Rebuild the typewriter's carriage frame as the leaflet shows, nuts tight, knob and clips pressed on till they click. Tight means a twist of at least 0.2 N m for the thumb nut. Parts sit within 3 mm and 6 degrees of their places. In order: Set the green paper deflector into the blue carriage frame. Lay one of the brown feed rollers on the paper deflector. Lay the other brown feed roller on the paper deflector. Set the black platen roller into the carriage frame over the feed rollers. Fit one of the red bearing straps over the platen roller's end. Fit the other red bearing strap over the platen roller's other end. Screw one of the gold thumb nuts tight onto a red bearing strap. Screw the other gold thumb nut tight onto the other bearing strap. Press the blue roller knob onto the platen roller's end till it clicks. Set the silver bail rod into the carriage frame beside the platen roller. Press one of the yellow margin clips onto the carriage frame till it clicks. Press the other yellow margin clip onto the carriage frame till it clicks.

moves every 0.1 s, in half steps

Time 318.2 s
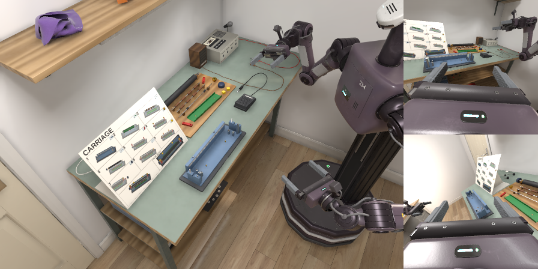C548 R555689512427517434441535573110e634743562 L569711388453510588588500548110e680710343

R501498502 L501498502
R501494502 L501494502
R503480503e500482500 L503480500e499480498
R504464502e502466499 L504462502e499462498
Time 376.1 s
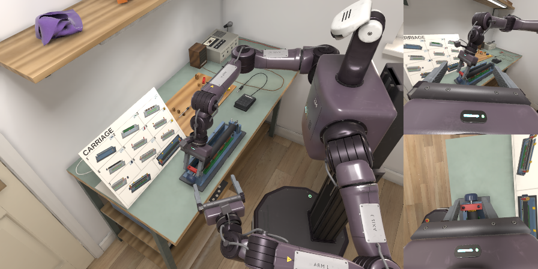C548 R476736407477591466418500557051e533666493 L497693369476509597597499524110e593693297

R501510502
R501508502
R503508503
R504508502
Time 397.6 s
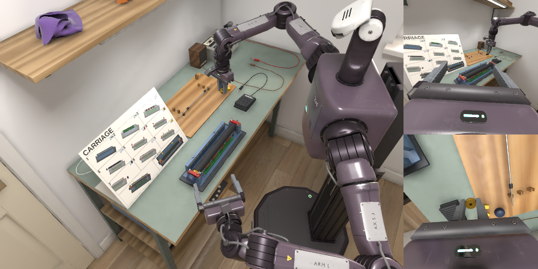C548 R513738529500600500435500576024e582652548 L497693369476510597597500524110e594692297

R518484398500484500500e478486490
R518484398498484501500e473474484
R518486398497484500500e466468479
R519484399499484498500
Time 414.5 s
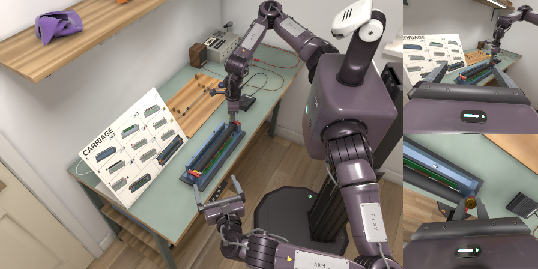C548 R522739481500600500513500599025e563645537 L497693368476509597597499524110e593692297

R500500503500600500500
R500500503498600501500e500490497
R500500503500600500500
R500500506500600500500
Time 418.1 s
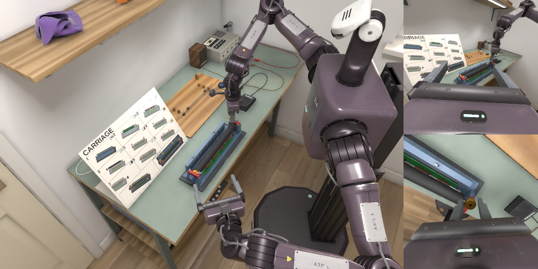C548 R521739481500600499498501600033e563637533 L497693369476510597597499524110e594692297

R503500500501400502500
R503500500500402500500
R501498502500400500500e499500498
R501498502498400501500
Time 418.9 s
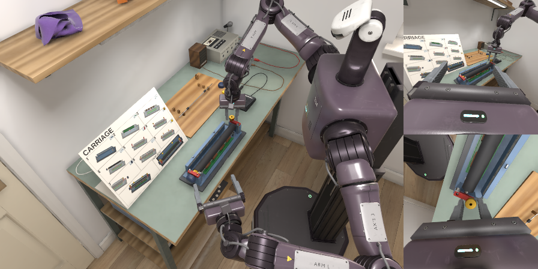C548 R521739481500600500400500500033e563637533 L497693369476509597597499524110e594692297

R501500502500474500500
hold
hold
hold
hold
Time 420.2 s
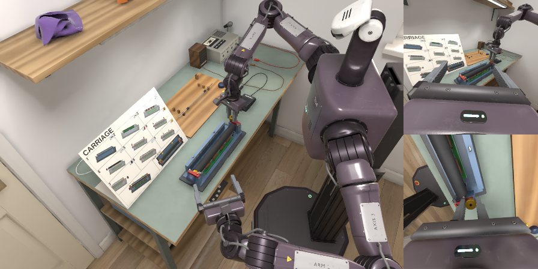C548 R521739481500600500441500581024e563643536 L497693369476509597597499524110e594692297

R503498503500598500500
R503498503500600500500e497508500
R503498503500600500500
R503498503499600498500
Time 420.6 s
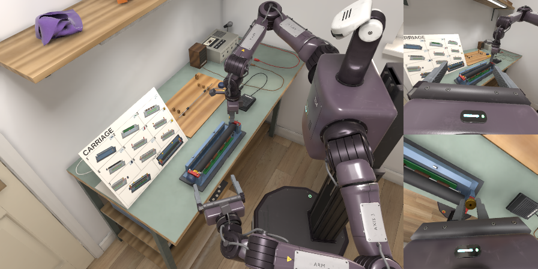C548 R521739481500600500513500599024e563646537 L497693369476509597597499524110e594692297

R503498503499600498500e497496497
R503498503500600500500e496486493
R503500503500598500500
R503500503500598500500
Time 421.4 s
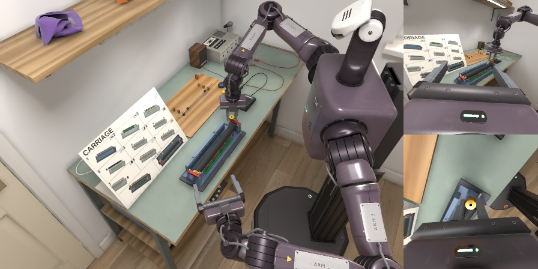C548 R521739481499600500600501491024e563646537 L497693369476509597597499524110e594692297

R503498503499600498500
R503498503499598498500e498490494
R503498503500598500500
R503500503500600500500e497502500
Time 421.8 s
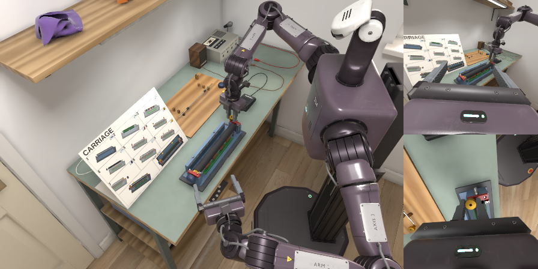C548 R521739481500600500566500425024e563645537 L497693369476509597597499524110e594692297

R503500503500600500500
R503500503499596498510
R503500503499574498509e499502498
R503498503500546500500
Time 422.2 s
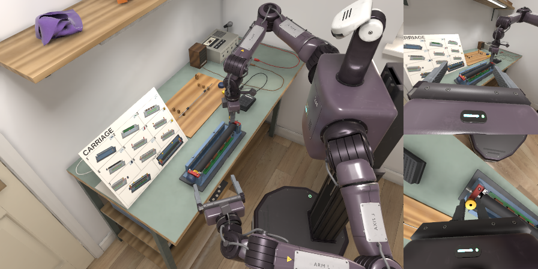C548 R521739481500600500503500400031e563647537 L497693369476509597597499524110e594692297

R501498502500508500500
R502498499500470500500
R503500500500436500500
R503500500498412501500
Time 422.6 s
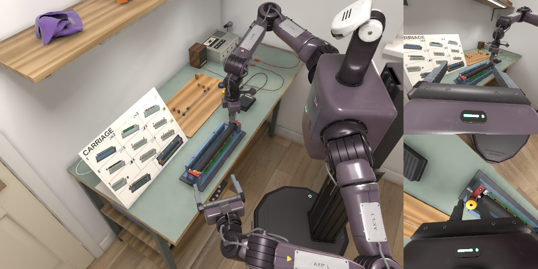C548 R521739481500600501521501402033e563646537 L497693369476510597597499524110e594692297

R501500502498402501500e500488497
R501498502500400500500
R503498500500400500500
R503500500500400500500e499488496
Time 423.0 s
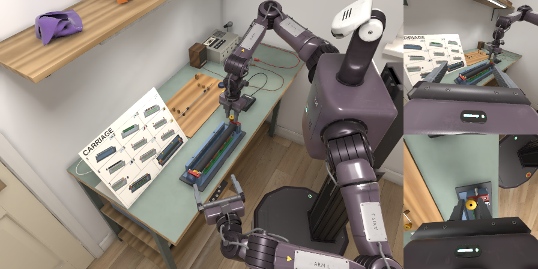C548 R521739481500600500583500444033e563644536 L497693369476509597597499524110e594692297

R501500502501400502500
R501498502501402502500
R501498502498402501500e500484494
R501500502498400501500
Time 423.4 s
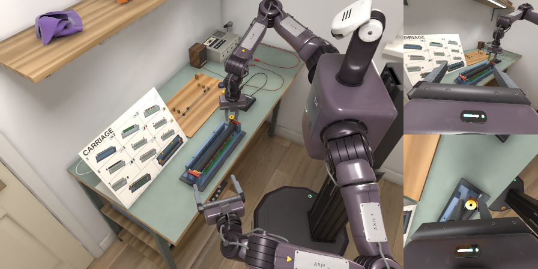C548 R521739481500600500599500516033e563641535 L497693369476510597597499524110e594692297

R504500502500400500500
R504500502500400500500
R501498502501402502500e497482490
R501498502501402502500
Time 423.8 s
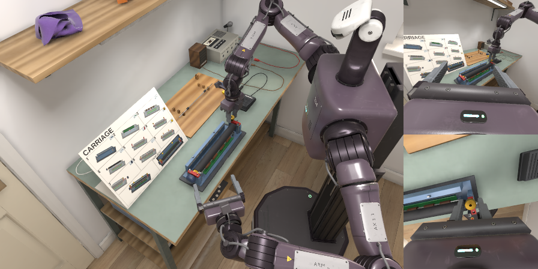C548 R521739481500600500560500580033e563638534 L497693369476510597597499524110e594692297

R503498500500400500500e498504501
R504500502500400500500
R503500503500400500500
R501498502498400501500
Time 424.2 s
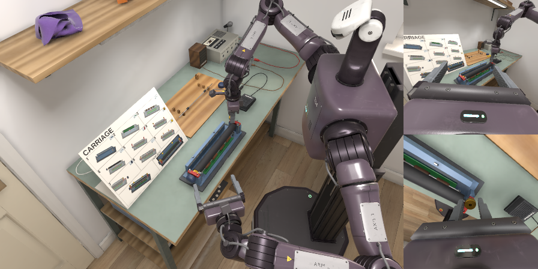C548 R521739481500600500487500599033e563638534 L497693369476510597597499524110e594692297

R501498502498402501500e500506503
R503500500500402500500
R503500503500400500500
R501498502500400500500e497498497
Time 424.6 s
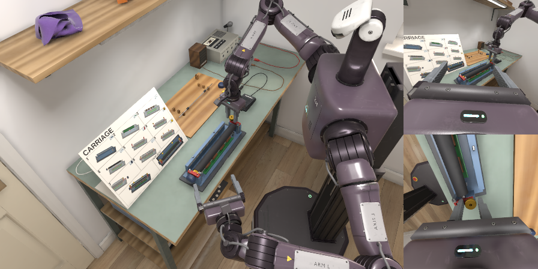C548 R521739481500600500422500563033e563638534 L497693369476510597597499524110e594692297

R503498500500402500500e497510503
R503500500500406500467
R501500502498426501500
R501500502498450501500
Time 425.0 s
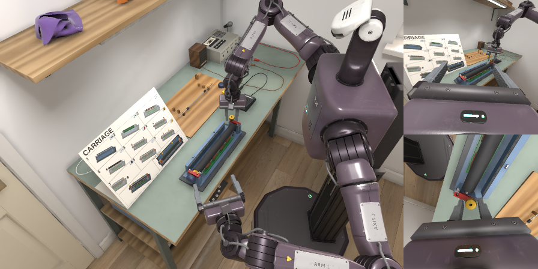C548 R521739481500600500400500501033e563638534 L497693369476510597597499524110e594692297

R503498503500474500500
hold
hold
hold
hold
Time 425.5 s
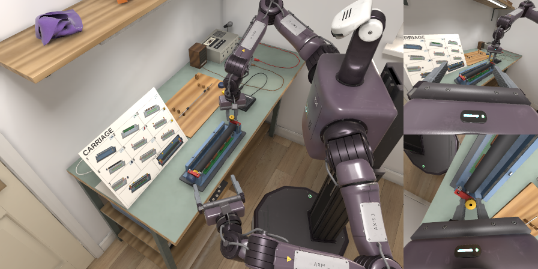C548 R521739481500600500401500489024e563638534 L497693369476509597597499524110e594692297

hold
R501498502500518500500
R501498502500540500500e497500497
R501498502500566500500
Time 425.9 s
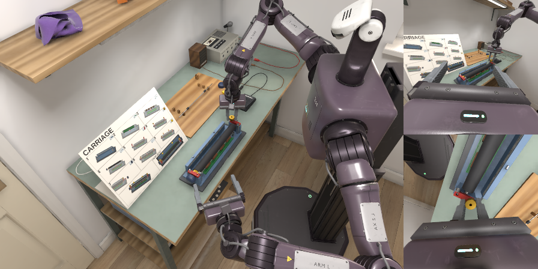C548 R521739481500600500401500510024e563638534 L497693369476509597597499524110e594692297

R501498502500588500500
R501498502500596500500
R501498502500598500500e497510503
R501498502500600500500
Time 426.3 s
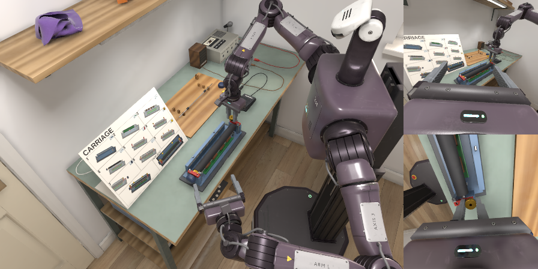C548 R521739481500600500433500575024e563641535 L497693369476509597597500524110e594692297

R501498502500600500500
R501498502500600500500e497508500
R501498502500600500500
R501498502499600498500
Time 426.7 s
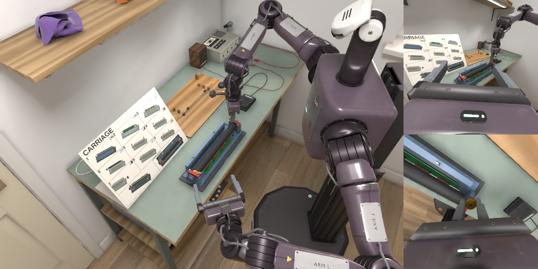C548 R521739481500600500504500600024e563643536 L497693369476509597597499524110e594692297

R500498503499598498500
R501498504500598500500e500508503
R501498504500600500500
R501498504500600500500e500502500
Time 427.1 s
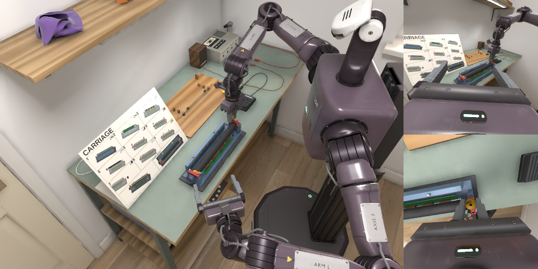C548 R521739481500600499572500570024e563646537 L497693368476509597597499524110e594692297

R501498504500600500500e498490494
R501498504500600500500
R501498504500600500500e498506501
R501498504500600500500
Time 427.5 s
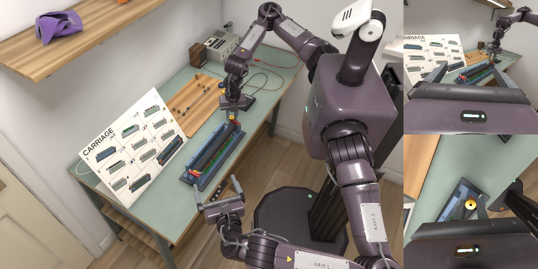C548 R521739481500600500600500501024e563646537 L497693369476509597597499524110e593692297

R501498504500600500500e496488493
R501498504500600500500
R503498503502598499500e496500498
R503498503499600498500
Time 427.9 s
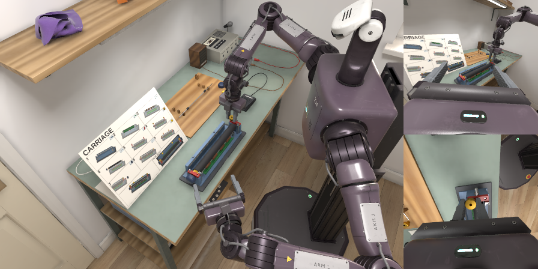C548 R521740481499600500573500432024e563646537 L497693369476510597597499524110e594692297

R503498503499600498500e497496497
R503498503500600500500e496486493
R503498503500594500510
R503498503500574500509
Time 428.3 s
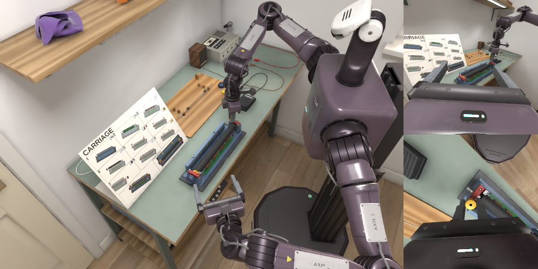C548 R521740481500600500509500400024e563645537 L497693369476509597597499524110e594692297

R503498503500548500500
R503498503500508500500e497496497
R503498503500470500500e498488494
R504500502500436500500
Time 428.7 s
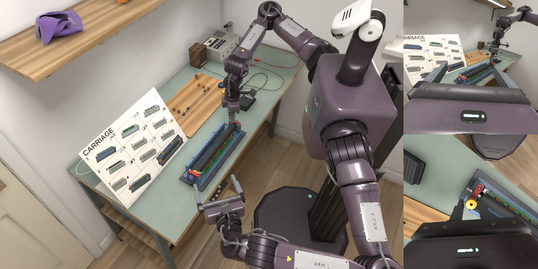C548 R521739481500600500513500401033e563645537 L497693369476510597597499524110e594692297

R504500502500412500500
R503498500500402500500
R503500500500400500500e496486493
R501500502500400500500
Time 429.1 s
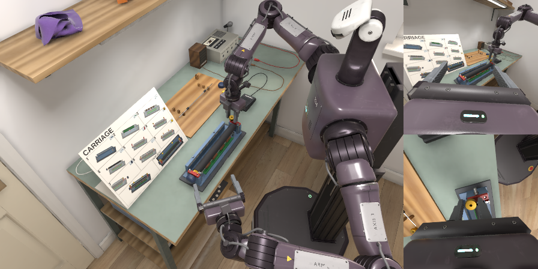C548 R521740481500600500577500436033e563643536 L497693369476509597597499524110e594692297

R501498502500400500500
R501498502500400500500e496486493
R503500500500400500500
R503500500501402502500
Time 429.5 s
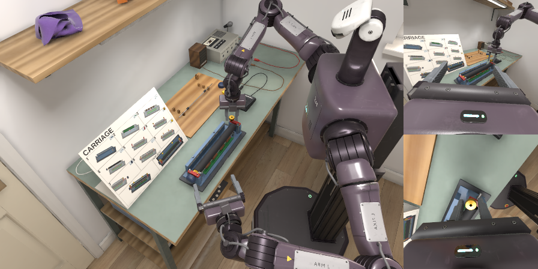C548 R521739481500600500600500498033e563640535 L497693369476509597597500524110e594692297

R501500502498402501500e500486494
R503498503498400501500
R501498502501400502500
R503500500501402502500e496504498
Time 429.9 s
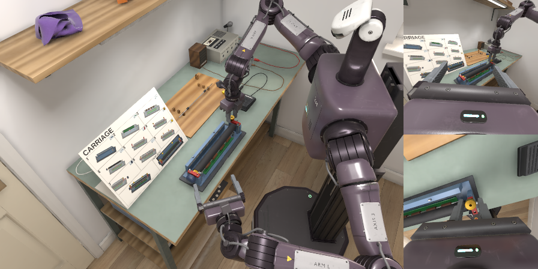C548 R521739481500600500567500574033e563638534 L497693369476510597597499524110e594692297

R503498500500402500500
R503498503500400500500
R501498502500400500500e498504501
R503500500500400500500
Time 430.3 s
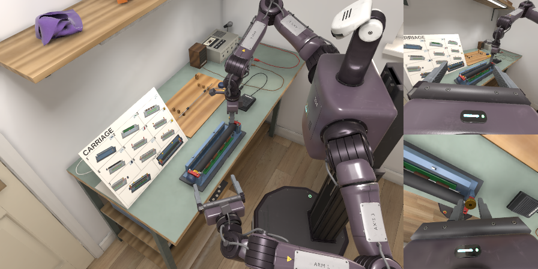C548 R521739481500600500497500600033e563638534 L497693369476510597597499524110e594692297

R501500502500402500500
R501500502498402501500
R503498503498400501500e500508503
R504498502500400500500
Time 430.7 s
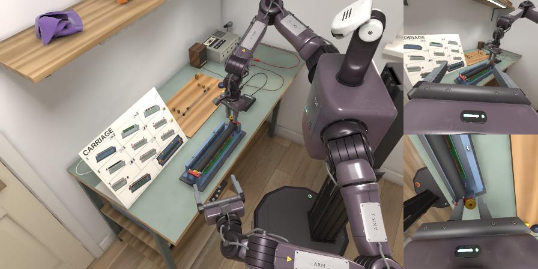C548 R521739481500600500429500570033e563638534 L497693369476509597597500524110e594692297

R501500502500400500500
R501500502500400500500e497500497
R503498500500406500467
R503498500500426500500
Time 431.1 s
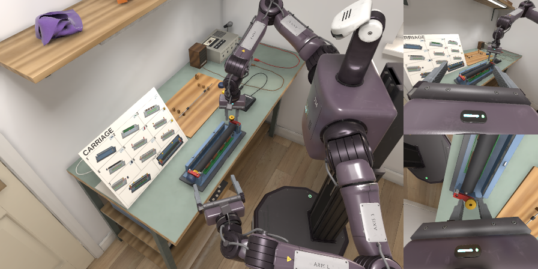C548 R521739481501600500400501506033e563638534 L497693369476510597597499524110e594692297

R501498502498450501500
R503500503498476501500
hold
hold
R503500503500500500500
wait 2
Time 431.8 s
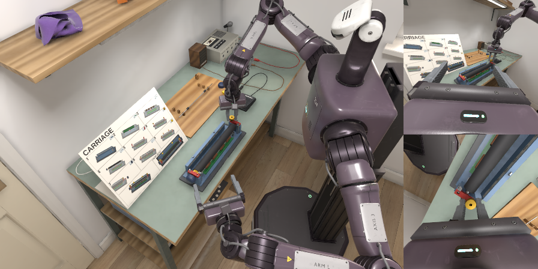C548 R521739481500600500401500489024e563637534 L497693369476509597597499524110e594692297

R503500503500518500500
R503500503500540500500
R503500503500566500500
R503500503500590500500
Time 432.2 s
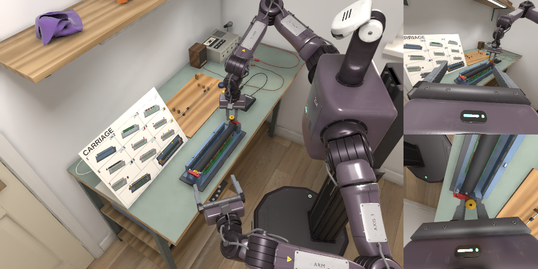C548 R521739481500600499402500518024e563639534 L497693369476509597597499524110e594692297

R503500503500600500500
R503500503500602500500
R503500503500602500500
R503500503500602500500e496510501
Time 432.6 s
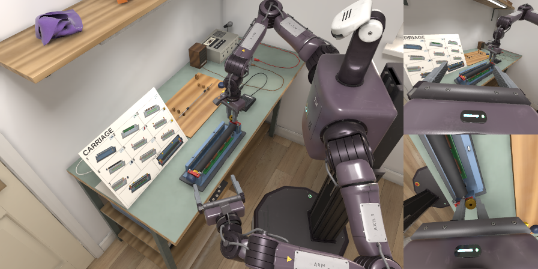C548 R521739481500600500443500582024e563643536 L497693369476509597597499524110e594692297

R503500503499602498500
R503500503499604498500
R503500503499604498500e497510500
R503500503499602498500
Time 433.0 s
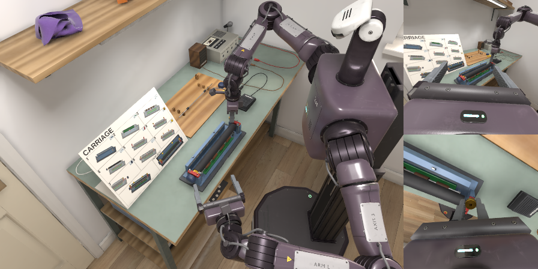C548 R521739481500600500517500598024e563645537 L497693369476509597597499524110e594692297

R503500503500604500500
R501500504500606500500e497496497
R501500504500606500500e496488493
R503500503500604500500
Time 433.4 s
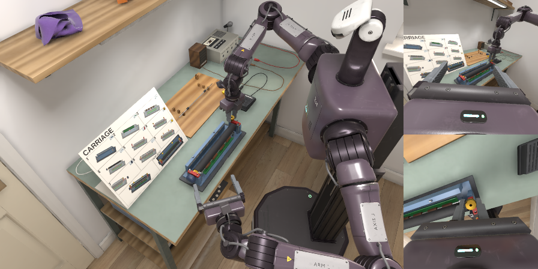C548 R521739481499600500582501557025e563645537 L497693369476509597597499524110e594692297

R504500502499604498500
R501500502499606498500e496496495
R501500502500604500500e494484490
R503500500500600500500
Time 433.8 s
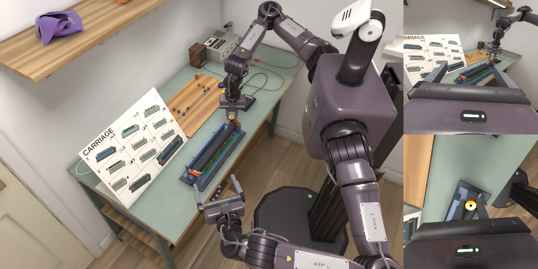C548 R521740481500600500599500484025e563645537 L497693369476510597597499524110e594692297

R501500502500580500500
R501500502500552500500
R501500502500526500500
hold
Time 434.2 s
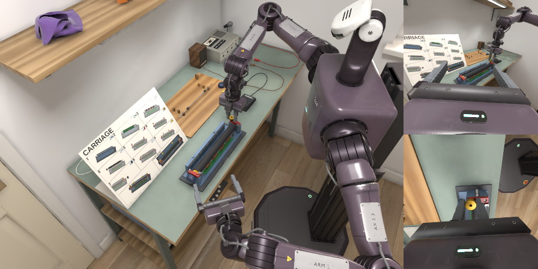C548 R521740481500600500584500445024e563646537 L497693369476509597597499524110e593692297

hold
R501500502500504500510
R501500502500504500509
hold
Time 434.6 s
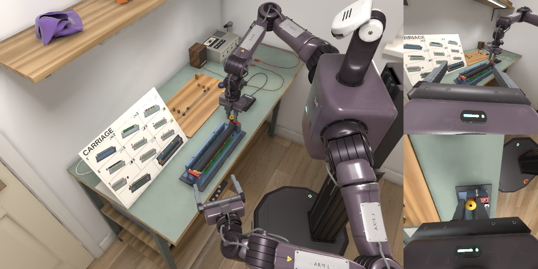C548 R521740481500600500583500444027e563646537 L497693369476509597597499524110e594692297

hold
hold
R503498500
hold
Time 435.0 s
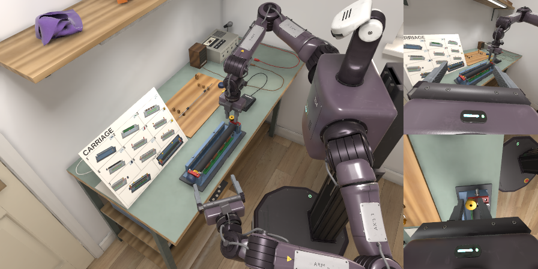C548 R521740481500600500582500443033e563647537 L497693369476510597597499524110e594692297

hold
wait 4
R501482502e503480497
R501452502e512456495
R504448502e513462497
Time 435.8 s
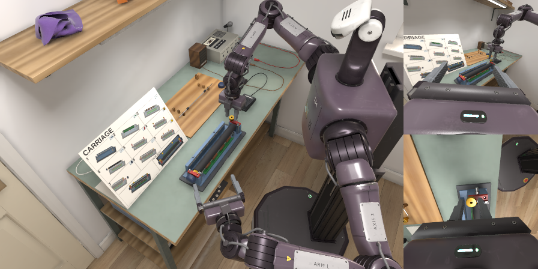C548 R521735481500600500582500443033e564642536 L497693369476510597597499524110e594692297

R504472502
hold
hold
hold
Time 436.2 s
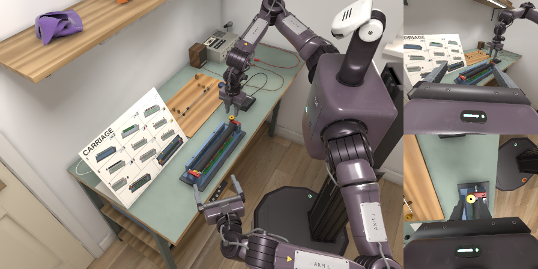C548 R521731481500600500582500443033e565640536 L497693369476509597597499524110e594692297

R503494500 L504494502
R503482500e500482500 L504480502e496484501
R503466500e500466500 L503464500e496466501
R503454503e500458500 L503452500e494458500
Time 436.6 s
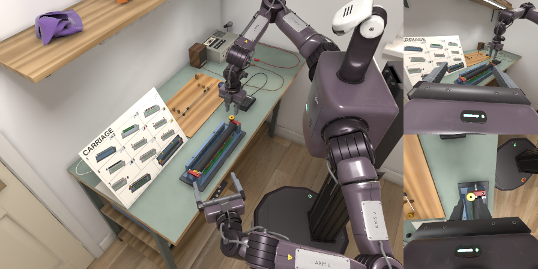C548 R521727481500600500582500443033e565636536 L497689369476509597597499524110e593689297

R503452503e500458500 L504450502e494458500
R501454502e500458500 L503452503e496456498
R501460502e499462498 L503460503e496458498
R503468500e497466500 L504468502e497462500
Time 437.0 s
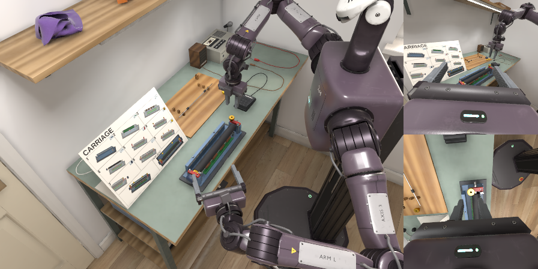C548 R521717481500600500582500443033e566627536 L497679369476510597597499524110e593680297

R503482500e494474500 L503482500e497468500
hold
hold
hold
